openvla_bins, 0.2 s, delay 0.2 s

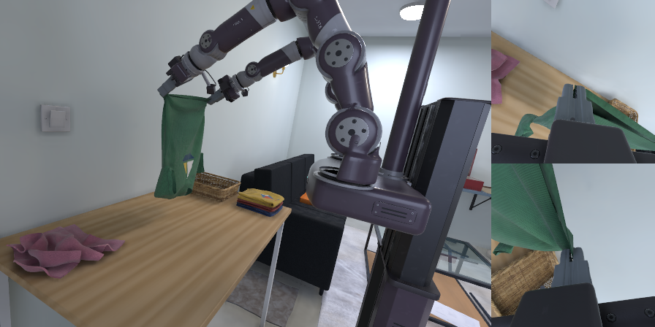R -151 -270 1016, -84 43 34, -41 -90 13, 3. L -263 -235 760, -78 42 46, 23 -50 84, 3. Base. Camera 463, 14 -97 -19

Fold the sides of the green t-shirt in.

106 121 136 133 127 140 9 106 120 136 133 126 139 10 128 128 128
